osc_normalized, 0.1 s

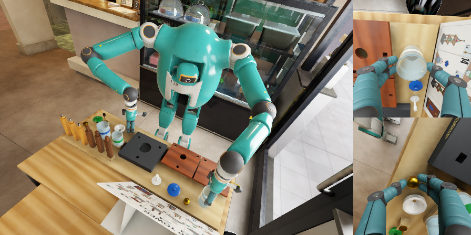R 319 -221 32, 2 0 -100, 94 33 2, 22, tips 0 -19 146, 12 19 146, -12 20 147. L 588 254 100, 0 -1 -100, 98 -20 0, 59, tips 0 38 146, 12 -38 147, -12 -38 147. Base. Camera 923 95 751, -74 -9 -67, -25 96 15

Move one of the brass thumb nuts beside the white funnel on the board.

[0.000, 0.000, 0.000, 0.000, 0.000, 0.000, 0.41, 0.000, -0.015, 0.000, 0.000, 0.015, 0.000, 0.000, 0.012, 0.000, 0.000, 0.000, 0.000, 0.000, 0.000, 0.000, 0.36, 0.000, -0.013, 0.000, 0.000, 0.010, 0.000, 0.000, 0.010, 0.000, 0.000, 0.000, 0.000]
